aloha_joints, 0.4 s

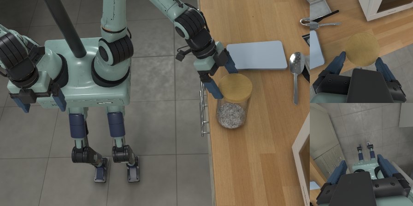R joints -52 23 -4 64 -19 102 44, 295 34 257, 0 0 -100, 0 -100 0, 94. L joints 37 -23 -7 109 -24 43 22, 181 542 175, 27 46 -85, 86 -51 0, 92. Torso joints 278. Camera 818 424 1021, -56 -9 -82, -2 100 -10
[0.641, -0.397, -0.115, 1.900, -0.410, 0.753, 0.386, 0.98, -0.902, 0.396, -0.064, 1.120, -0.326, 1.778, 0.771, 1.00, 0.278]

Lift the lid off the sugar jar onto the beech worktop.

[0.635, -0.399, -0.113, 1.870, -0.403, 0.787, 0.377, 0.89, -0.902, 0.397, -0.064, 1.119, -0.326, 1.778, 0.771, 1.00, 0.278]
